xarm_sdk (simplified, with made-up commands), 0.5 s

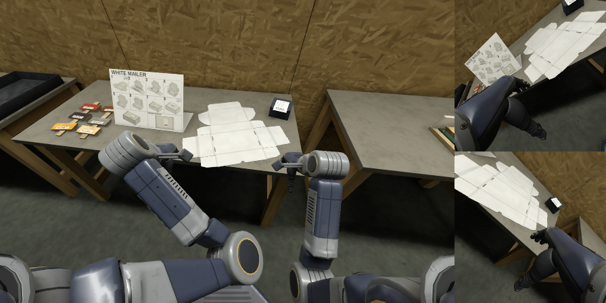R 463 -218 119, 0 0 -100, 100 0 0, 96, tips 15 -12 123, 21 106 124, 4 106 125, -13 107 122, -28 104 102. L 433 174 193, 0 0 -100, -100 0 0, 96, tips 15 12 123, 21 -106 124, 4 -106 125, -13 -107 122, -28 -104 102. Base. Head 0 48. Camera 106 -2 642, 67 0 -74, 0 -100 0
right.set_servo_cartesian([463.0, -218.0, 119.5, 179.9, -0.1, 90.0])
right.set_gripper_position(850)
right.move_thumb(14.9, -12.0, 123.1)
right.move_index(21.1, 105.6, 124.2)
right.move_middle(3.9, 106.3, 125.3)
right.move_ring(-12.6, 106.7, 121.6)
right.move_little(-28.2, 104.3, 102.2)
left.set_servo_cartesian([433.2, 174.1, 193.3, -179.9, 0.1, -90.0])
left.set_gripper_position(850)
left.move_thumb(15.0, 12.0, 123.1)
left.move_index(21.1, -105.7, 124.2)
left.move_middle(4.0, -106.2, 125.3)
left.move_ring(-12.5, -106.9, 121.5)
left.move_little(-28.2, -104.4, 102.2)
base.move(0.0, 0.0, 0.0)
head.move(0.0, 47.9)

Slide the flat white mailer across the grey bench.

right.set_servo_cartesian([466.6, -217.2, 117.8, 180.1, -0.1, 90.0])
left.set_servo_cartesian([437.0, 174.9, 191.3, -180.2, 0.1, -90.0])
base.move(116.2, 32.8, -5.2)
